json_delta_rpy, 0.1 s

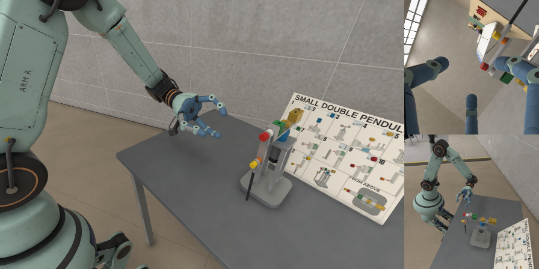R 373 -198 272, -3 -99 -14, 100 -3 0, 70, tips 0 -43 146, 37 21 146, -37 21 145. Base. Camera 38 -462 529, 61 56 -56, 69 -72 4

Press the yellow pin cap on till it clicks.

{"arm": {"position": {"x": -2.6, "y": 1.0, "z": 3.1}}}
